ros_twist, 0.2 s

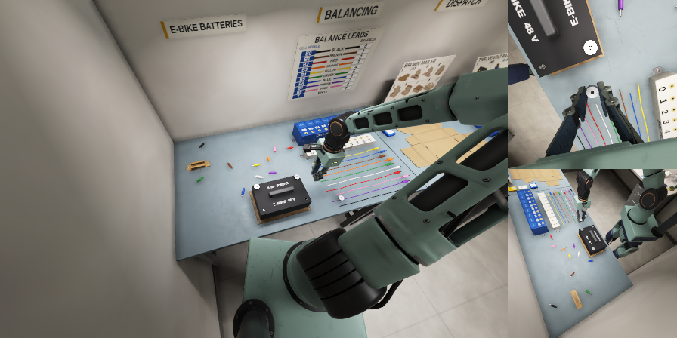R 416 -87 120, 1 0 -100, 96 28 1, 23. Base. Camera -9 142 753, 56 6 -83, 10 -99 0

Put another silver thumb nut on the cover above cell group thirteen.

twist: {linear: {x: -0.114, y: 0.044, z: 0.087}, angular: {x: -0.01, y: 0.00, z: 0.68}}
gripper: {position: 0.010}
cmd_vel: {linear: {x: 0.000, y: 0.000}, angular: {z: 0.00}}
